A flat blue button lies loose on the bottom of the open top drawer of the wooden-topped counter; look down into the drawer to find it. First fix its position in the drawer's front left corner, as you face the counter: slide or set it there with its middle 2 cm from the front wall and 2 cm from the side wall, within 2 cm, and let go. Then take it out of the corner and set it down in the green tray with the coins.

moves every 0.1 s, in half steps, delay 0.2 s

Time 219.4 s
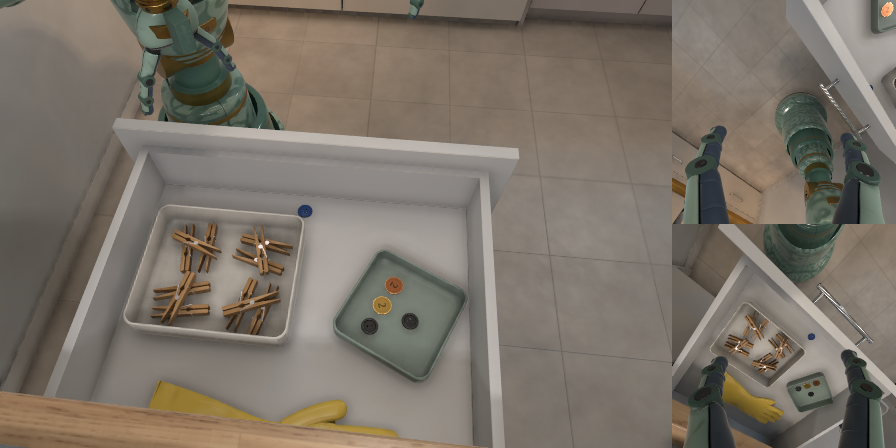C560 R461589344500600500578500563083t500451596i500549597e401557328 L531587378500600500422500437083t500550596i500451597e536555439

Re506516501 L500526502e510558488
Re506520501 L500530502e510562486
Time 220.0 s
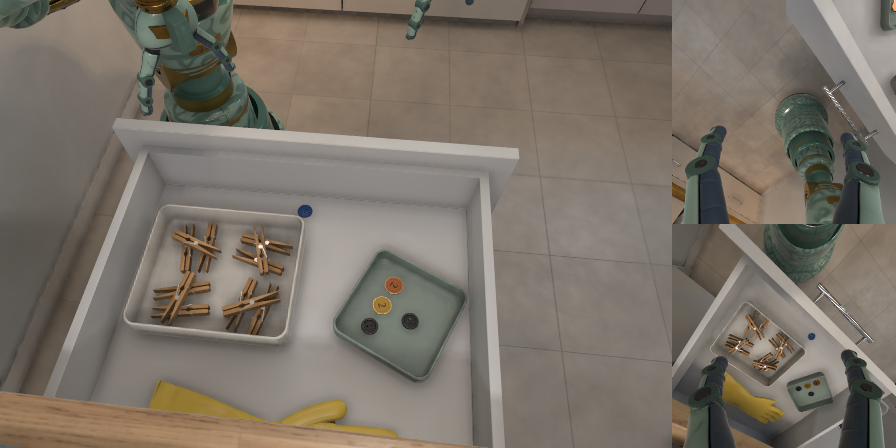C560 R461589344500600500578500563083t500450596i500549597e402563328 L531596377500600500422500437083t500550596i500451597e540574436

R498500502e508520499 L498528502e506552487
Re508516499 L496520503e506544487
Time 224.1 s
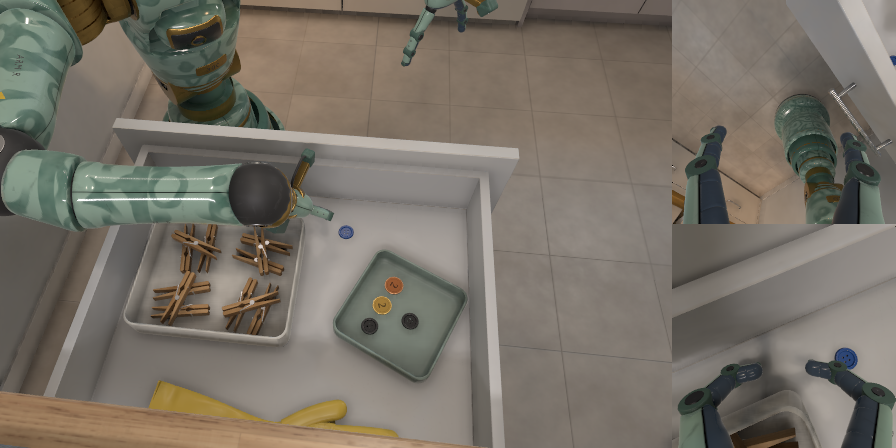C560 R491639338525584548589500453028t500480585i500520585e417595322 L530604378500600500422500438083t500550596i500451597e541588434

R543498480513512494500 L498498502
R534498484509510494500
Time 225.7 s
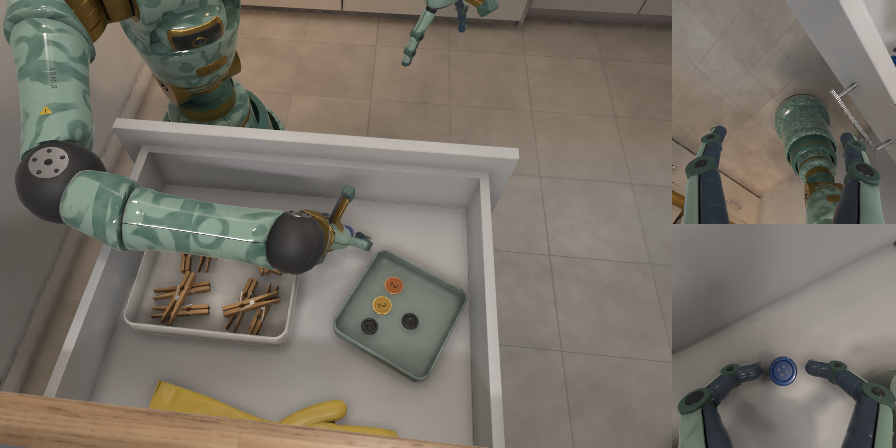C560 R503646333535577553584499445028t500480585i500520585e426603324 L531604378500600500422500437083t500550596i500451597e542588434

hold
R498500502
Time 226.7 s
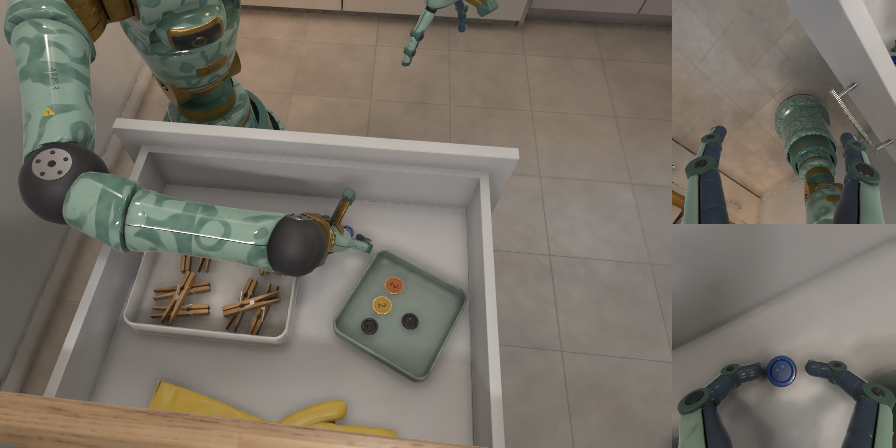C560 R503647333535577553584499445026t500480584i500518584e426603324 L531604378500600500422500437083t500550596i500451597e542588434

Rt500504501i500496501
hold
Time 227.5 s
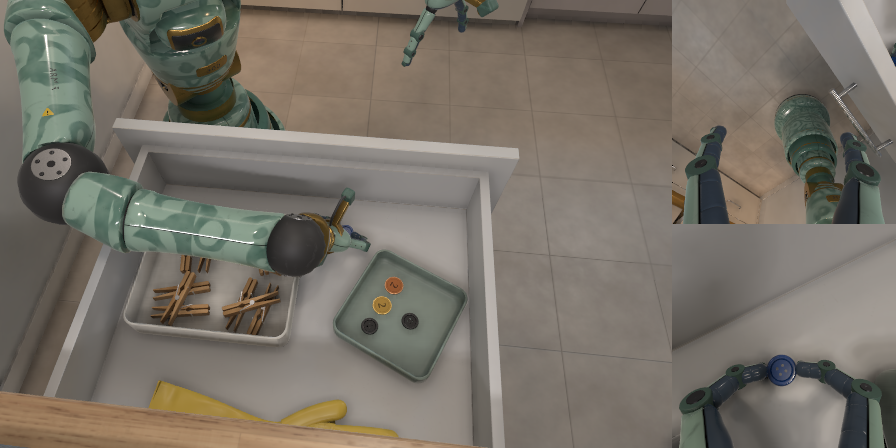C560 R503647333535577553584499445018t500484584i500512584e426603324 L531604378500600500422500437083t500550596i500451597e542588434

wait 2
R498488502
R502478502502500502500
R519476503502504502500
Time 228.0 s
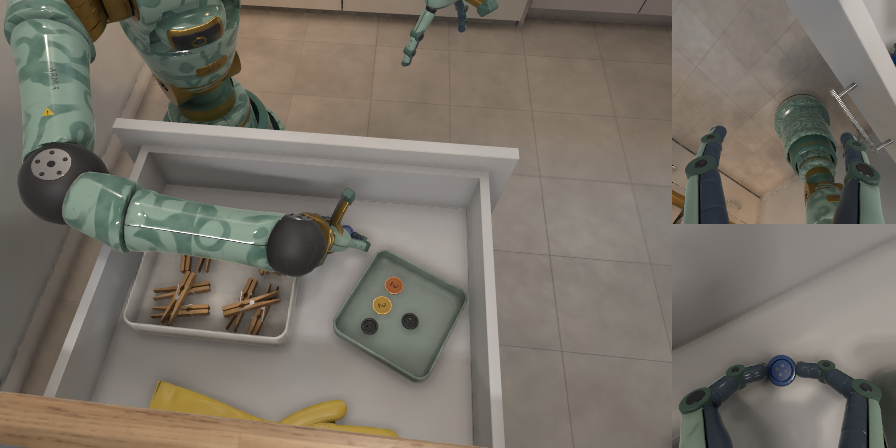C560 R503647333535577553584499445018t500484584i500512584e426603324 L531604378500600500422500437083t500550596i500451597e542588434

R539478503500508500500
R564486505500512500500
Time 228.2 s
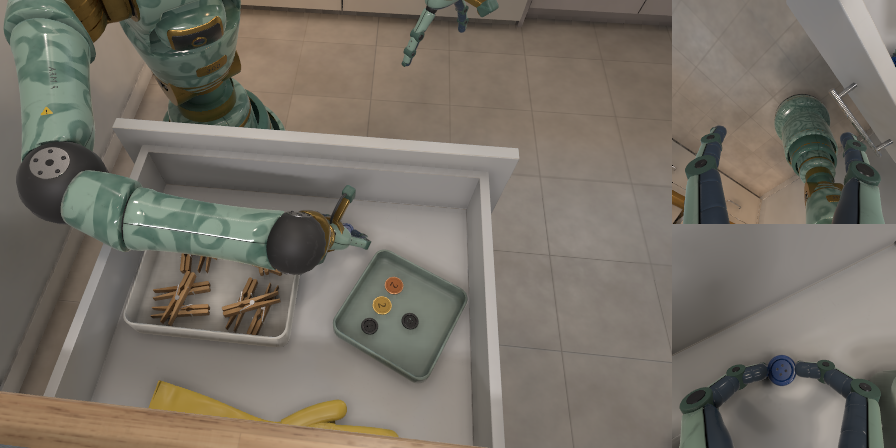C560 R503644333535577554584501445017t500484584i500512585e428602325 L531604378500600500422500437083t500550596i500451597e542588434

R585494507500518500500
R587500509500524500500
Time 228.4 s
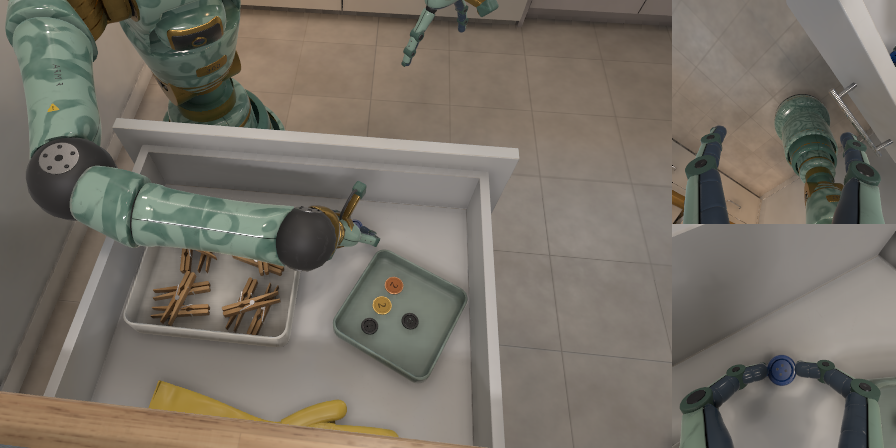C560 R509642333537577553582500442017t500484584i500512585e434602327 L531604378500600500422500437083t500550596i500451597e542588434

R581502508500528498500
R568500506500528498500
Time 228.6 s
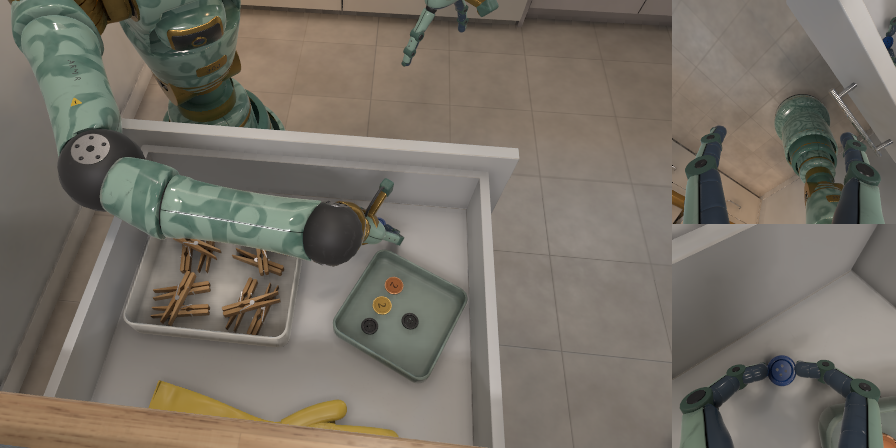C560 R519642333540577550577501436017t500484584i500512585e443602331 L531604378500600500422500437083t500550596i500451597e542588434

R556500506500526500500
R543500505500522500500
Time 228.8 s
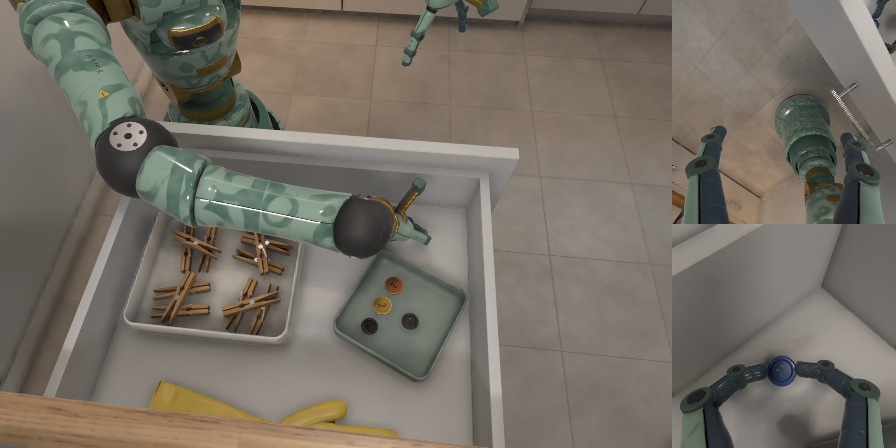C560 R528643334546576545570501428017t500484584i500512585e449603335 L531604378500600500422500437083t500550596i500451597e542588434

R529500503500516498500
R513500504
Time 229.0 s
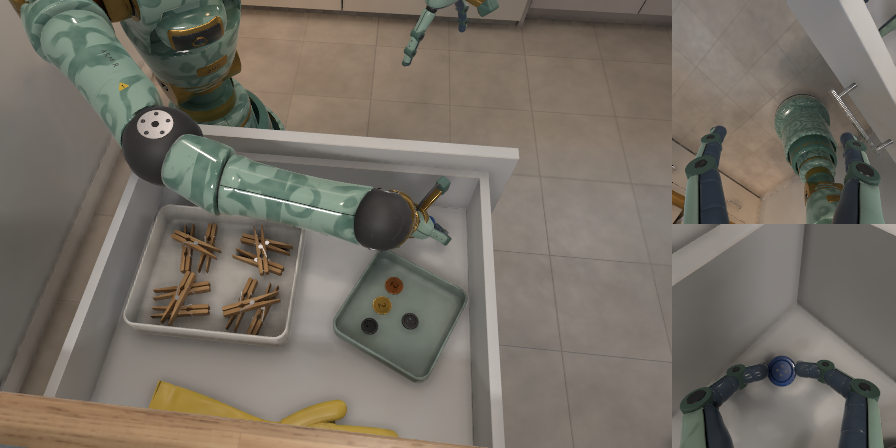C560 R534643334549577541563501422017t500484584i500512585e454603339 L531604378500600500422500437083t500550596i500451597e542588434

hold
hold
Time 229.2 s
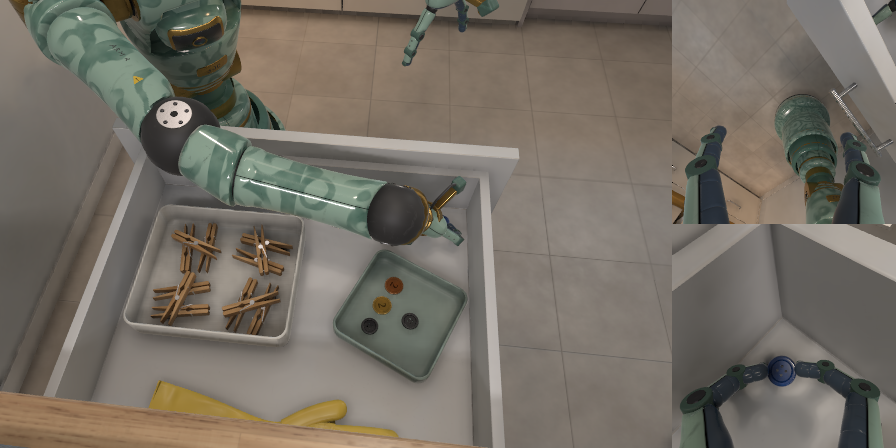C560 R537643334552576539559501419017t500484584i500512585e456603341 L531604378500600500422500437083t500550596i500451597e542588434

hold
hold
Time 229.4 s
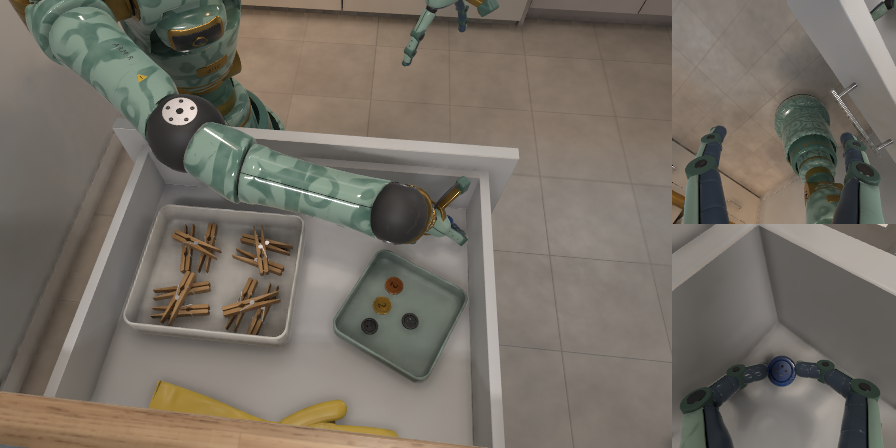C560 R537643334552576539559500419017t500484584i500512585e456603341 L531604378500600500422500437083t500550596i500451597e542588434

hold
R492496501
hold
R494498501500502500500
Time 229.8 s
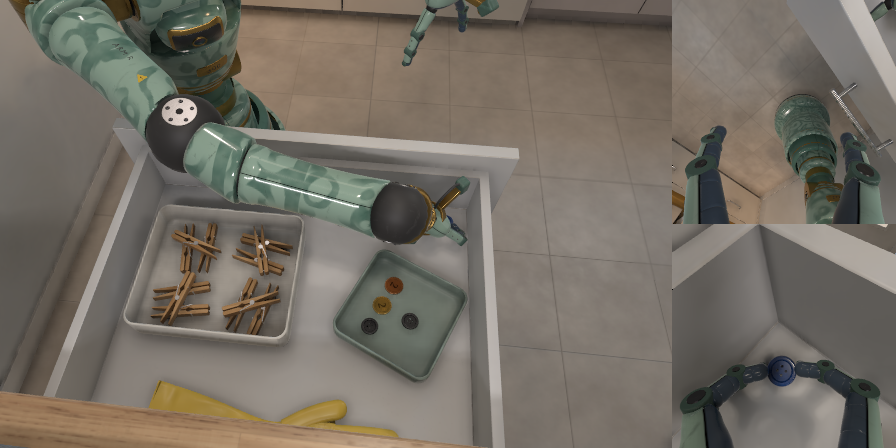C560 R537643334552576539559500419017t500484584i500512585e456603341 L531604378500600500422500437083t500550596i500451597e542588434

R494498503
hold
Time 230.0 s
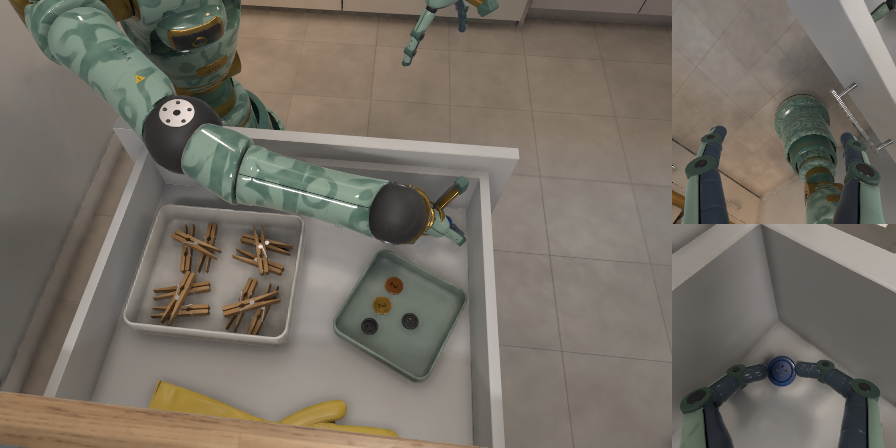C560 R537643334552576538559500419017t500484584i500512585e455603340 L531604378500600500422500437083t500550596i500451597e542588434

R496498503
R499506504
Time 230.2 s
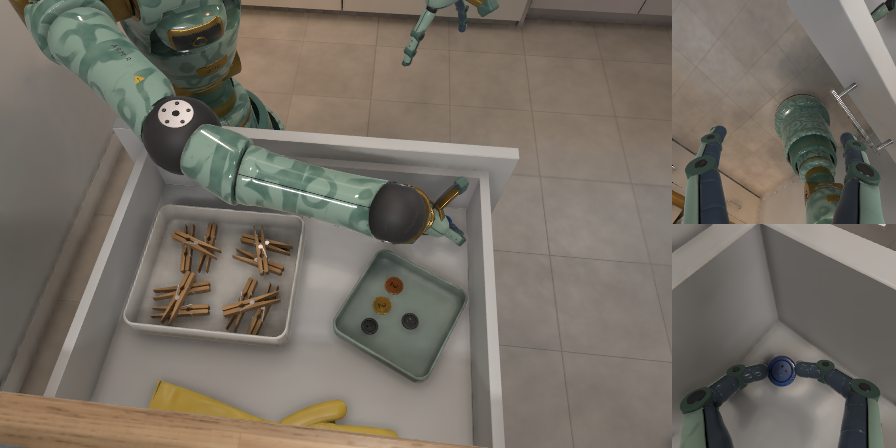C560 R537643334552576538558501419017t500484584i500512585e455603340 L531604378500600500422500437083t500550596i500451597e542588434

R501512508498500500500
R501512508
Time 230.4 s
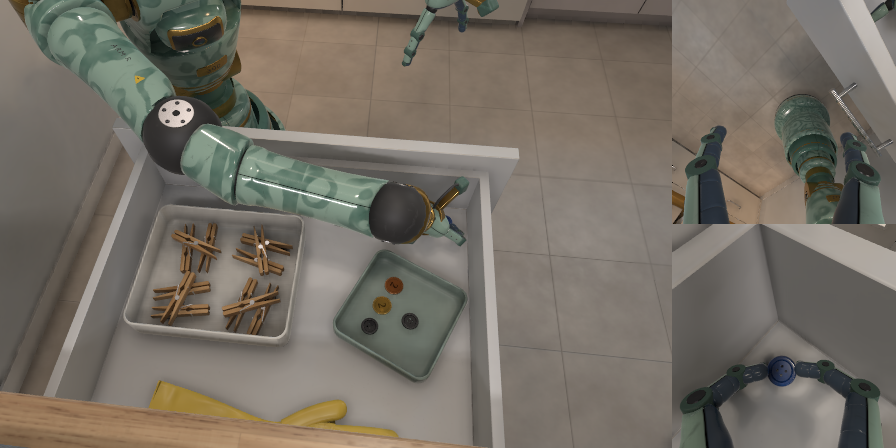C560 R537644334552576538559500419017t500484584i500512585e456603341 L531604378500600500422500437083t500550596i500451597e542588434

R501510506
R499506504
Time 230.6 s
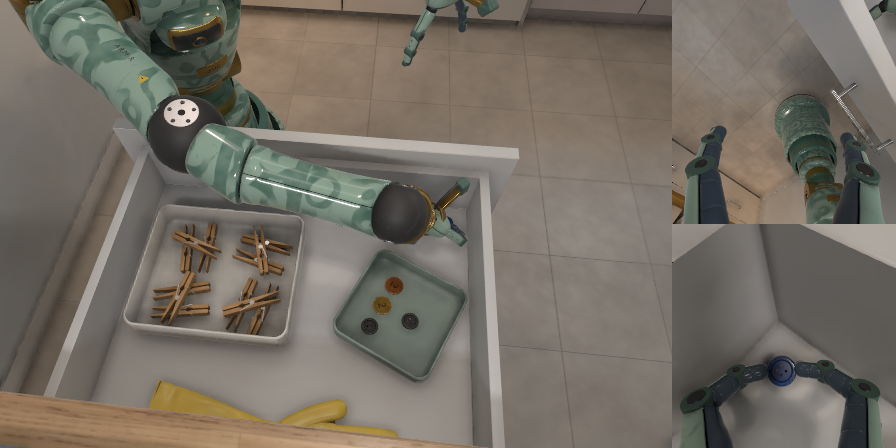C560 R538646335552577537558500419017t500484584i500512585e457604342 L531604378500600500422500437083t500550596i500451597e542588434

R496500503
R494498503
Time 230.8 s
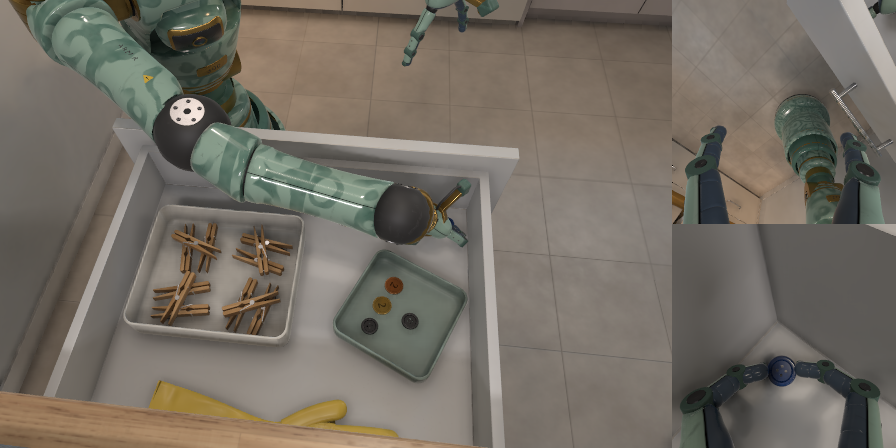C560 R539647335552577537558500419017t500484584i500512585e457605343 L531604378500600500422500437083t500550596i500451597e542588434

hold
hold
Rt500502500
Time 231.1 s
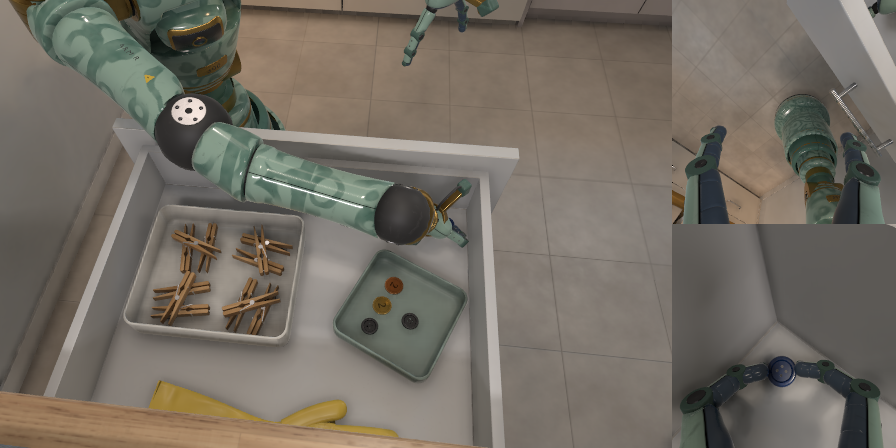C560 R538647335552577537558500419017t500484584i500512585e457605343 L531604378500600500422500437083t500550596i500451597e542588434

Rt500501500i500499499
Rt500499500i500501500
Rt500496500i500503500
Ri500503500
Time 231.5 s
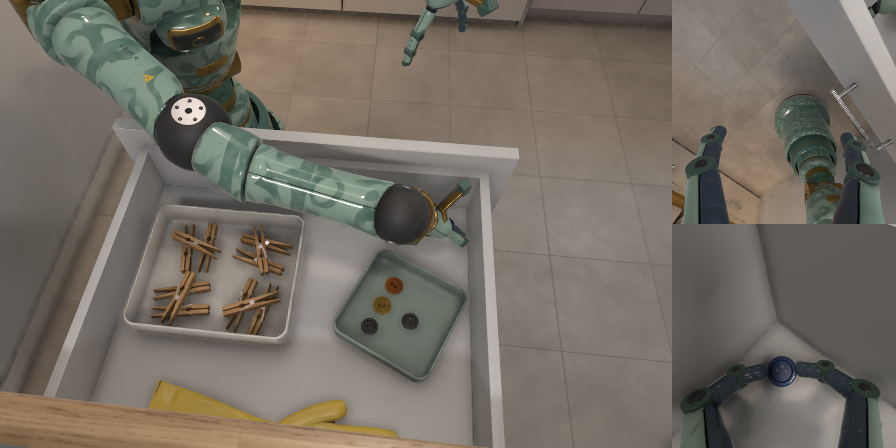C560 R538647335552577537558500419017t500484584i500512584e457605343 L531604378500600500422500437083t500550596i500451597e542588434

Rt500499500i500504500
hold
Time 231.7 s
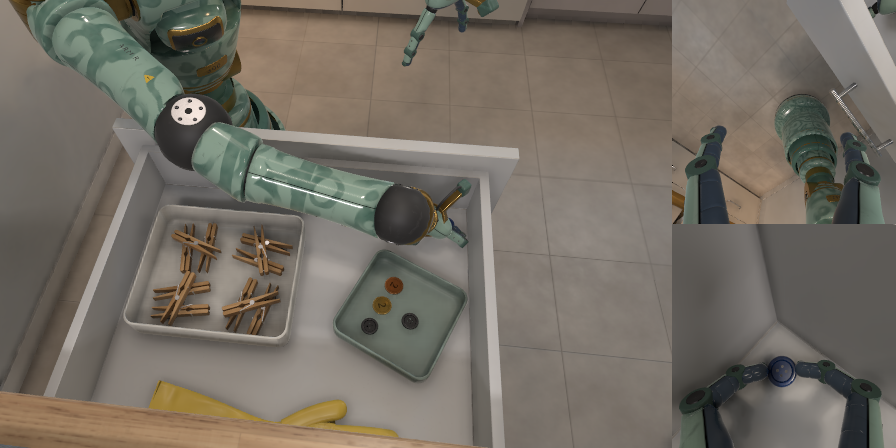C560 R538647335552577537558500419021t500482584i500514585e457605343 L531604378500600500422500437083t500550596i500451597e542588434

hold
R494496501
R492486499
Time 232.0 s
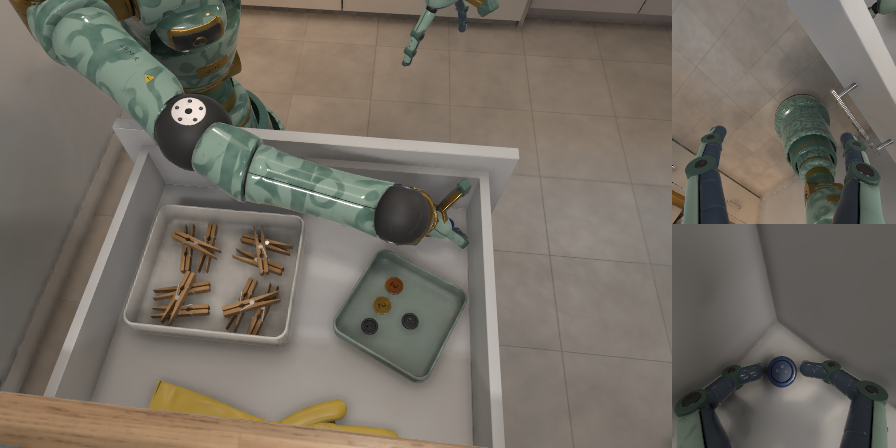C560 R538647335552577537558500419024t500482584i500517585e457605343 L531604378500600500422500437083t500550596i500451597e542588434

R487474498
R483462495e487476482
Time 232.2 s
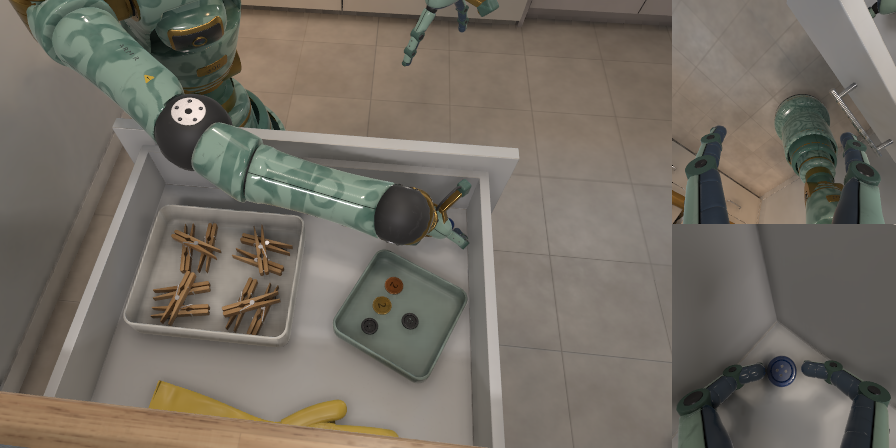C560 R538646335552577537559500419024t500482584i500517585e457604342 L531604378500600500422500437083t500550596i500451597e542588434

R480454491
R482456491
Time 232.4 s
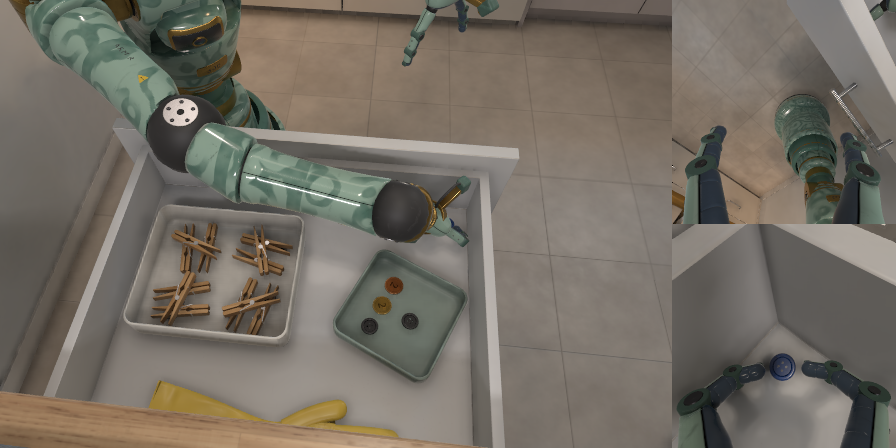C560 R537642334552577537559500419024t500482584i500517585e455602340 L531604378500600500422500437083t500550596i500451597e542588434

R485468495
R489482498
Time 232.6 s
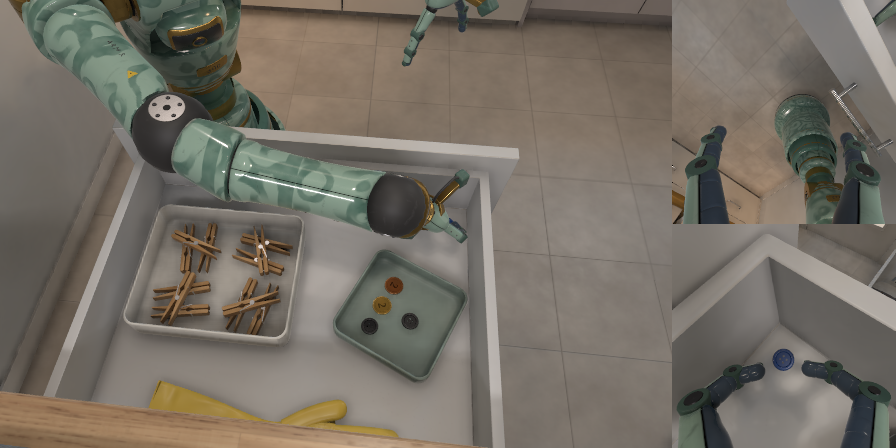C560 R535637333552577537558500419024t500482584i500517585e453599338 L531604378500600500422500438083t500550596i500451597e542588434

R494492501
hold
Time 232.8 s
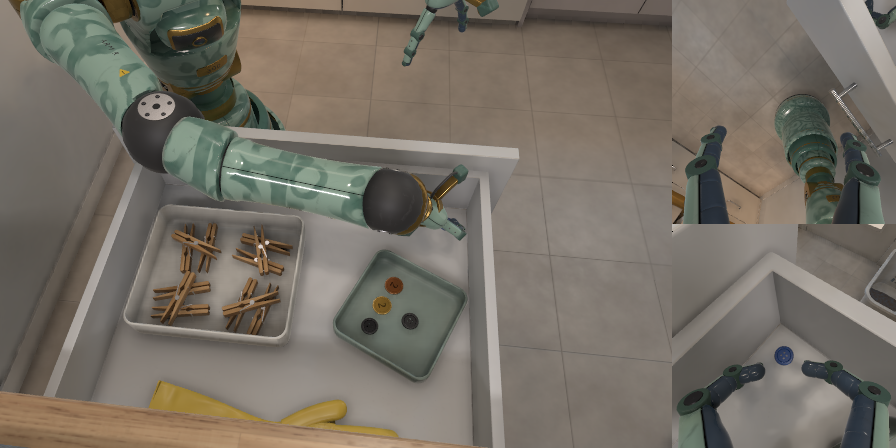C560 R535635333552577537558500419024t500482584i500517585e452598337 L531604378500600500422500437083t500550596i500451597e542588434

hold
R499508504
R503518506
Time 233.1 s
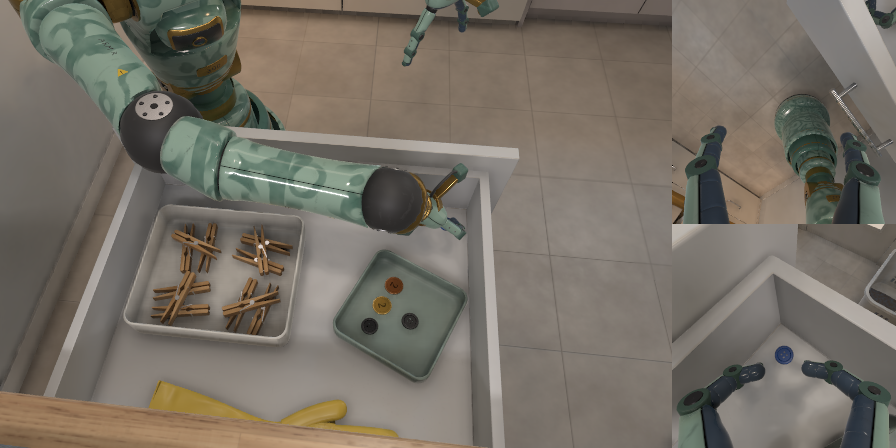C560 R535635333552577537558500419024t500482584i500517585e452598337 L531604378500600500422500437083t500550596i500451597e542588434

R506528509
R506534511
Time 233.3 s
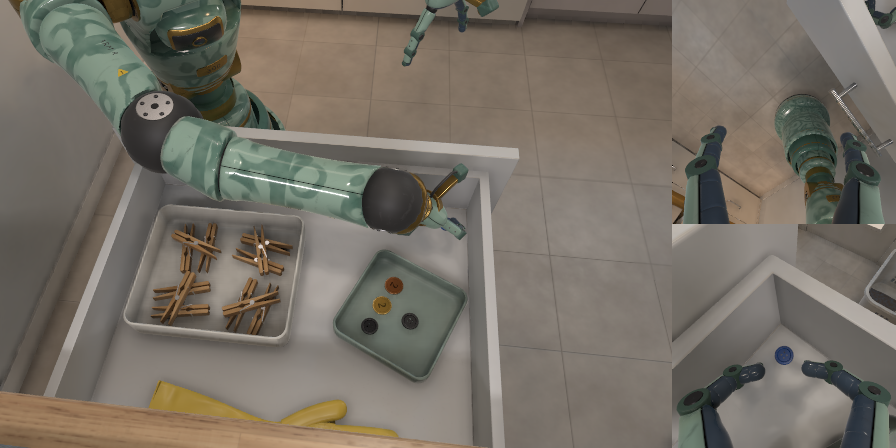C560 R535637333552577538558500419024t500482584i500517585e453599338 L531604378500600500422500437083t500550596i500451597e542588434

R506536509
R505530507
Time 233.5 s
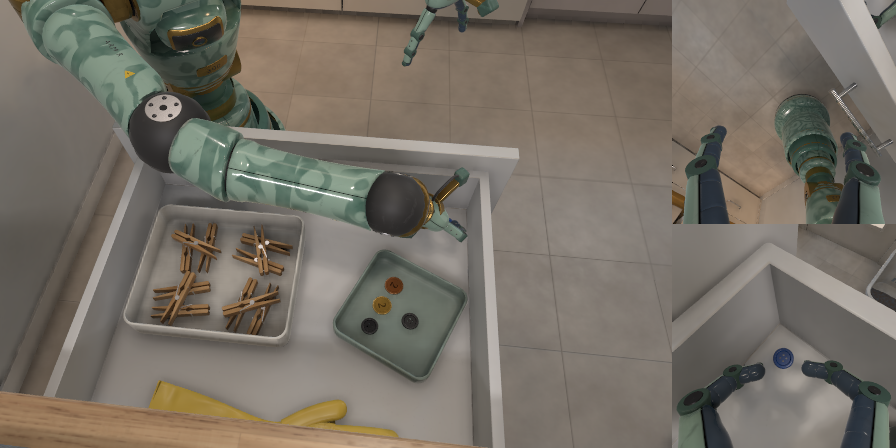C560 R536640334552577538558500419024t500482584i500517585e454601339 L531604378500600500422500437083t500550596i500451597e542588434

R503522508
R499514506
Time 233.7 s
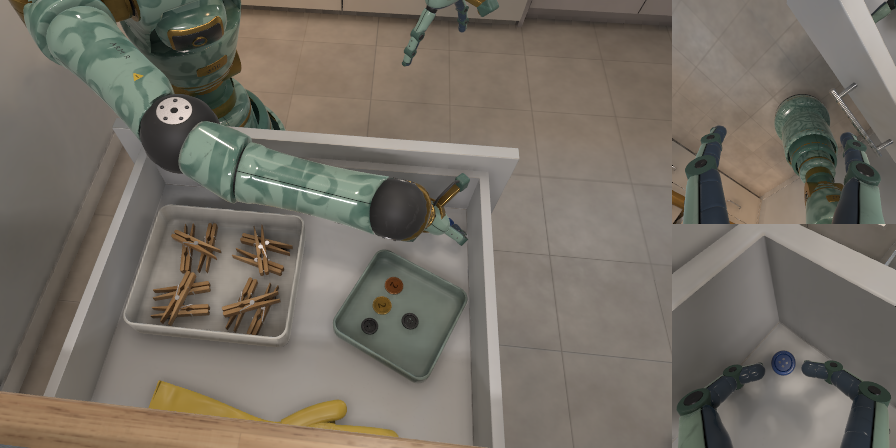C560 R537644335552577538558500419024t500482584i500517585e456604341 L531604378500600500422500437083t500550596i500451597e542588434

hold
hold
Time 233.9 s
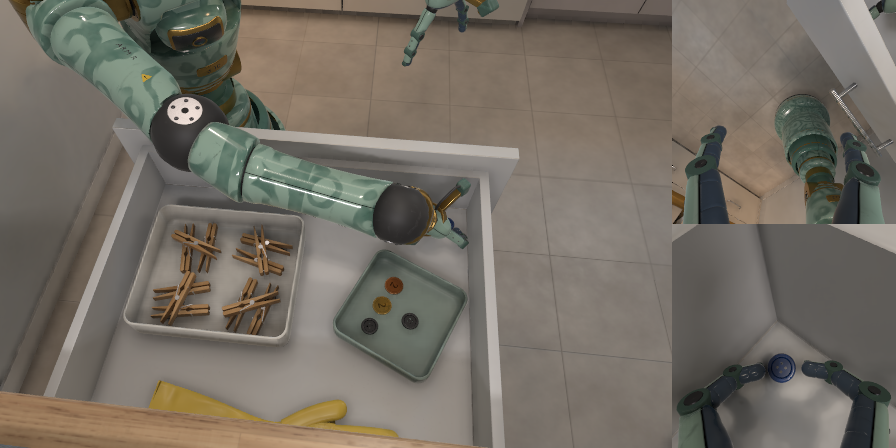C560 R538647335552577538559500419024t500482584i500517585e457605343 L531604378500600500422500437083t500550596i500451597e542588434

Rt500506500i500495500
hold
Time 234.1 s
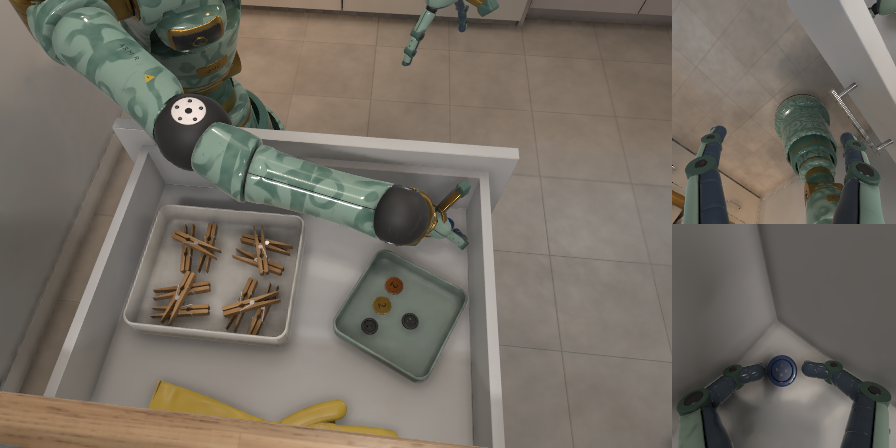C560 R538647335552577537558500419024t500482584i500517584e457605343 L531604378500600500422500437083t500550596i500451597e542588434

hold
Rt500499500i500499500
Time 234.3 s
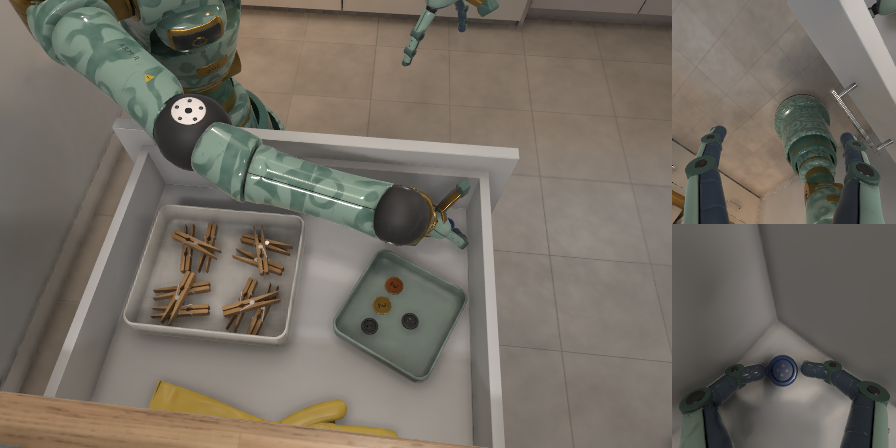C560 R538647335552577537558500419018t500486584i500515584e457605343 L531604378500600500422500437083t500550596i500451597e542588434

Rt500501499i500495498
hold
Rt500503499i500495498
hold
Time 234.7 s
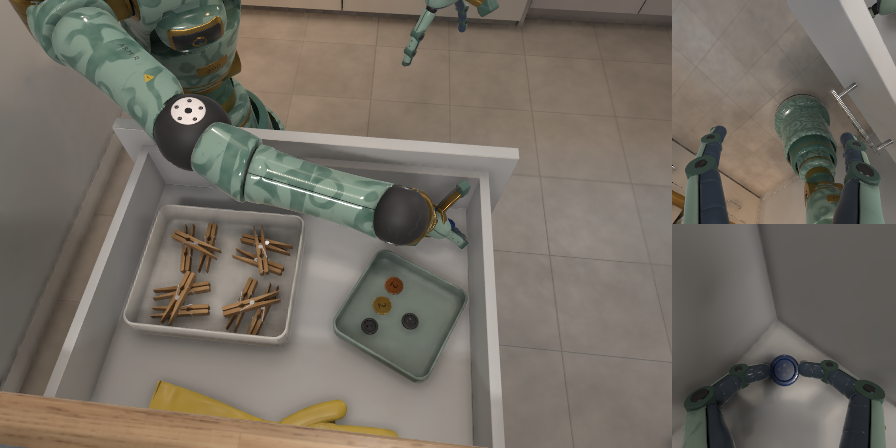C560 R538647335552577537558500419017t500486584i500514584e457605343 L531604378500600500422500437083t500550596i500451597e542588434

Rt500502499i500496499
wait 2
R492486501
R489472498
